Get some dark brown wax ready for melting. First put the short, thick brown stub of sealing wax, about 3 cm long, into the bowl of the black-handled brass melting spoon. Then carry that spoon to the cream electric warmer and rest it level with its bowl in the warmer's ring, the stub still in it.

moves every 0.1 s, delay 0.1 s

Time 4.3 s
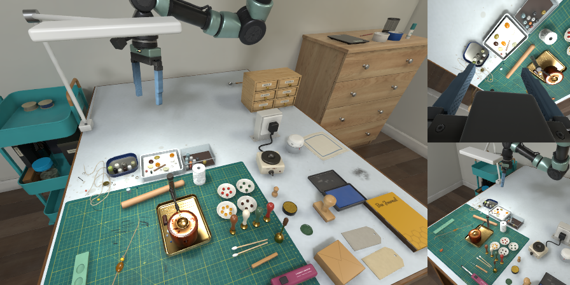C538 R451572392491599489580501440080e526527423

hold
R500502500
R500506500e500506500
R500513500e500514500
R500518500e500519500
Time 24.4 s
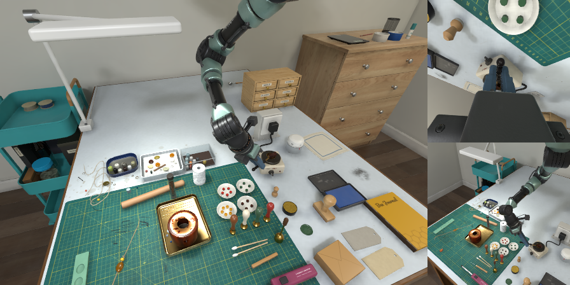C538 R541626377550582528429521567007e497550429

R499500500499500500521
hold
R500500500500500500500
hold
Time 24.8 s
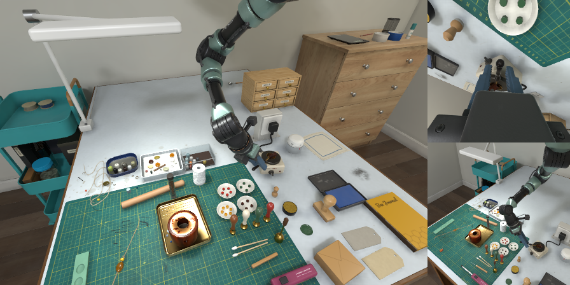C538 R540626377551582527429521567028e497549430

R499498500500500500503
R495492498
R490484495500500500516
R487472493
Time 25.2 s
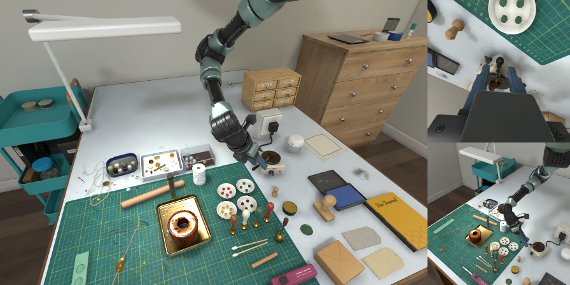C538 R539623376551582527429521567038e497549430

R487464493500500500525
R489462494
R493464496500500500519
R496472498e490491499
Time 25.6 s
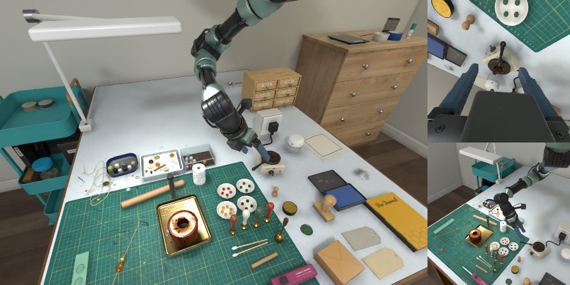C538 R534608373550582527429521567077e494546430

R497481499e487488498
R499490499e491492498
hold
hold
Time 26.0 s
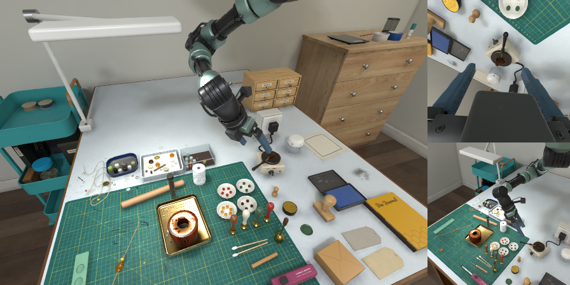C538 R533601372550582527429521567080e490542429

hold
hold
hold
hold
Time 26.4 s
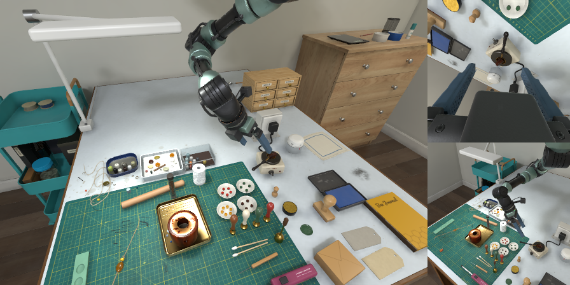C538 R533601372550582527429521567080e490542429

hold
hold
hold
hold
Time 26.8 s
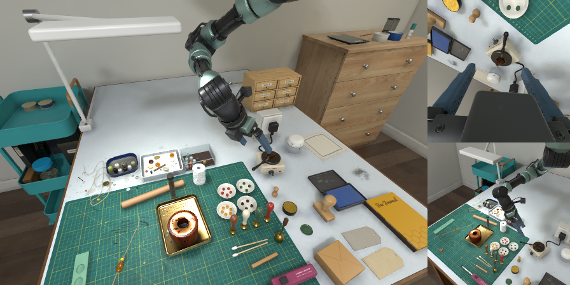C538 R533601372550582527429521567080e490542429

done
